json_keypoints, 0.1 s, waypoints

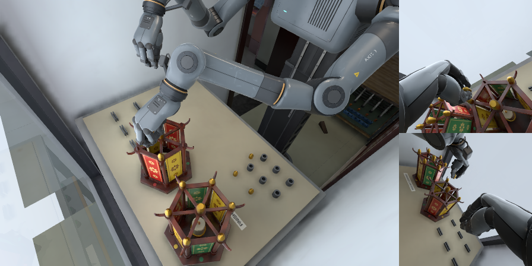R 575 -200 336, 0 1 -100, 87 50 0, 0, tips 17 41 123, 24 53 125, 6 50 124, -13 41 61. L 712 19 287, 5 1 -100, -99 -10 -5, 7, tips 17 -34 123, 25 -58 124, 6 -57 125, -13 -42 57. Base. Camera 827 354 748, -39 -47 -79, -80 60 4
{"right": {"points": [575.2, -200.4, 456.4, 566.4, -204.7, 336.3, 583.7, -194.8, 336.4], "thumb": [16.6, 41.4, 122.9], "index": [24.0, 52.6, 124.6], "middle": [5.6, 50.0, 123.8], "ring": [-13.3, 41.5, 60.7]}, "left": {"points": [706.0, 18.1, 407.0, 698.8, 17.3, 286.4, 725.7, 20.2, 287.9], "thumb": [17.0, -34.3, 123.1], "index": [24.5, -58.4, 124.4], "middle": [5.6, -57.5, 124.5], "ring": [-13.5, -42.0, 56.7]}, "base": [0.0, 0.0, 0.000]}

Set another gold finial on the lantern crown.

{"right": {"points": [575.9, -200.2, 457.1, 567.1, -203.8, 337.1, 584.4, -193.9, 337.2], "thumb": [17.6, 44.4, 122.0], "index": [24.0, 49.8, 123.9], "middle": [5.6, 50.0, 124.3], "ring": [-13.4, 41.7, 60.7]}, "left": {"points": [738.7, -16.8, 384.8, 735.9, -17.6, 264.4, 755.9, -18.3, 265.6], "thumb": [17.3, -45.5, 120.4], "index": [24.6, -52.7, 122.5], "middle": [5.6, -52.7, 122.4], "ring": [-13.2, -40.7, 58.1]}, "base": [0.1, 0.0, 0.000]}
